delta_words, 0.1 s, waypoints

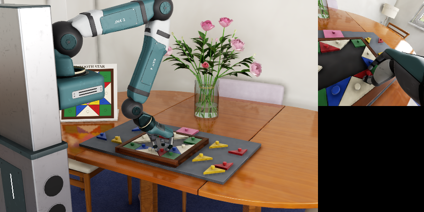R 9 589 1401, -3 94 35, 100 2 4, 14, tips 15 25 124, 16 65 125, 7 44 70. Base. Camera 1338, 0 29 96, 100 1 0

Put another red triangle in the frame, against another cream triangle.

R right 5 up 14 near 2 tipaway 0 close 2t500503500i500502500m500499503 B501500500
